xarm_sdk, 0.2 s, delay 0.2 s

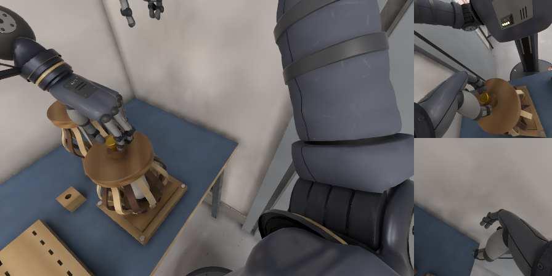R 596 -237 453, 0 0 -100, 33 -94 0, 58, tips 15 10 125, 24 83 126, 6 84 126, -10 40 66, -22 39 59. L 442 -47 282, 0 0 -100, 77 64 1, 35, tips 15 -22 125, 23 -72 126, 6 -72 125, -10 -40 66, -22 -39 59. Base. Camera 113 -49 569, 53 -42 -73, -62 -79 0
right.set_servo_cartesian([596.0, -237.4, 452.8, 179.8, 0.1, 19.4])
right.set_gripper_position(518)
right.move_thumb(14.7, 10.0, 124.6)
right.move_index(23.8, 83.4, 125.7)
right.move_middle(6.2, 83.6, 125.6)
right.move_ring(-9.9, 40.3, 65.9)
right.move_little(-21.7, 39.3, 59.2)
left.set_servo_cartesian([441.9, -46.6, 282.4, 179.7, -0.1, 129.9])
left.set_gripper_position(309)
left.move_thumb(14.7, -21.7, 124.7)
left.move_index(23.5, -71.6, 125.6)
left.move_middle(6.4, -71.6, 125.1)
left.move_ring(-9.5, -40.3, 66.0)
left.move_little(-21.5, -38.9, 59.3)
base.move(0.0, 0.0, 0.0)

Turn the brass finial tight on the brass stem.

right.set_servo_cartesian([595.9, -237.5, 452.8, 179.8, 0.1, 19.4])
right.set_gripper_position(520)
right.move_thumb(14.8, 9.3, 124.6)
right.move_index(23.7, 83.5, 125.7)
right.move_middle(6.1, 84.3, 125.5)
right.move_little(-21.5, 39.3, 59.3)
left.set_servo_cartesian([443.0, -48.7, 281.3, 179.7, -0.1, 129.9])
left.set_gripper_position(176)
left.move_thumb(14.8, -30.4, 124.8)
left.move_index(23.5, -62.7, 125.7)
left.move_middle(6.4, -64.2, 125.1)
left.move_ring(-9.5, -40.4, 65.8)
left.move_little(-21.1, -39.2, 59.3)
